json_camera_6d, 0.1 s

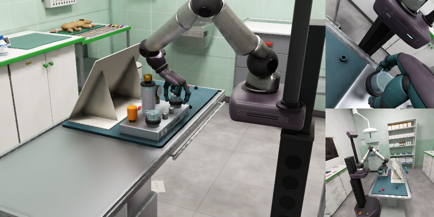R 54 -37 1571, -1 93 38, 96 12 -27, 58, tips 14 10 124, 24 83 125, 6 83 125, -10 43 56, -22 41 52. Base. Camera 635, 0 -93 -37
{"arm": {"position": [0.054, -0.037, 1.571], "rotation": [0.295, -0.357, 0.886, 0.955, 0.120, -0.270], "gripper": 0.058, "thumb": [0.014, 0.010, 0.124], "index": [0.024, 0.083, 0.125], "middle": [0.006, 0.083, 0.125], "ring": [-0.010, 0.043, 0.056], "little": [-0.022, 0.041, 0.052]}, "base": [0.000, 0.000, 0.000]}

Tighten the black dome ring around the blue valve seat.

{"arm": {"position": [0.054, -0.037, 1.570], "rotation": [-0.273, -0.362, 0.891, 0.962, -0.093, 0.256], "gripper": 0.060, "thumb": [0.015, 0.008, 0.124], "index": [0.024, 0.084, 0.125], "middle": [0.006, 0.084, 0.125], "ring": [-0.010, 0.041, 0.060], "little": [-0.022, 0.041, 0.052]}, "base": [0.000, 0.000, 0.000]}
